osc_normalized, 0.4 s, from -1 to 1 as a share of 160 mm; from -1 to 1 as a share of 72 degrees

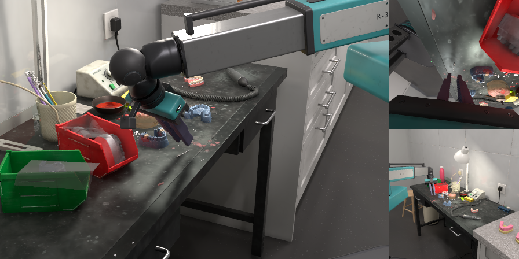R 214 589 41, 30 -54 -78, 87 49 0, 18. Camera -851 1007 587, 84 -35 -42, -38 -93 2

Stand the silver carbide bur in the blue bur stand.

[-0.047, 0.040, -0.064, -0.018, -0.009, 0.006, 0.72]
